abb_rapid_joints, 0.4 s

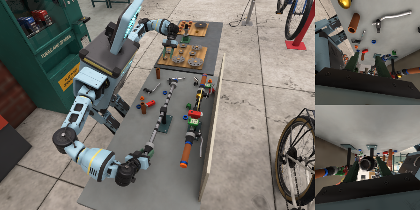R joints 95 85 -79 82 -28 79 65, 447 -450 130, 13 86 -49, -97 1 -25, 52. L joints 100 94 -63 121 -46 82 109, 345 334 213, -7 -65 -76, 99 -14 2, 49. Torso joints 388. Base. Camera 696 -886 987, -25 65 -72, 95 30 -6
T_ROB_R: MoveAbsJ [94.8,85.2,-79.4,81.9,-27.8,79.3,64.7], vmax, fine, tool0;
T_ROB_R: g_MoveTo 51.9;
T_ROB_L: MoveAbsJ [100.4,93.6,-63.1,120.9,-46.5,81.7,108.8], vmax, fine, tool0;
T_ROB_L: g_MoveTo 48.5;
Set_torso [387.8];
Set_base [0.0,0.0,0.0];

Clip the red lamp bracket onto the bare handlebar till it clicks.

T_ROB_R: MoveAbsJ [93.4,84.9,-78.7,81.5,-27.8,79.1,64.2], vmax, fine, tool0;
T_ROB_L: MoveAbsJ [106.7,84.4,-63.1,123.1,-53.8,89.8,103.7], vmax, fine, tool0;
Set_torso [391.8];
